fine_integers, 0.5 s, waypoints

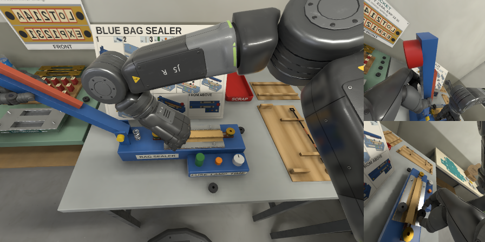R 394 -5 88, 1 0 -100, -25 -97 0, 9, tips 13 30 124, 15 63 125, 6 44 64, -10 41 57, -22 41 51. L 432 269 242, -3 -99 -17, -100 3 0, 16, tips 15 -25 124, 15 -66 126, 6 -45 62, -10 -43 55, -22 -41 51. Base. Head -4 40. Camera 167 -3 445, 63 -6 -77, -7 -100 2
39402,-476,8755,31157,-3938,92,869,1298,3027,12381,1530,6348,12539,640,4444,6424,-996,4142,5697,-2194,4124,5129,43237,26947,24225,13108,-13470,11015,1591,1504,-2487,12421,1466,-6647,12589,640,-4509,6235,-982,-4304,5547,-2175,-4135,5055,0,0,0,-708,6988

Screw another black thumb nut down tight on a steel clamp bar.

39462,-466,8714,23235,-21168,40,0,1819,4023,12183,1646,5184,12217,634,4489,6319,-998,4260,5610,-2160,4125,5106,43221,26948,24287,13102,-13478,11014,110,1700,-3984,12105,1679,-5079,12158,640,-4515,6234,-992,-4322,5515,-2137,-4136,5058,18,-6,-2,-705,6986
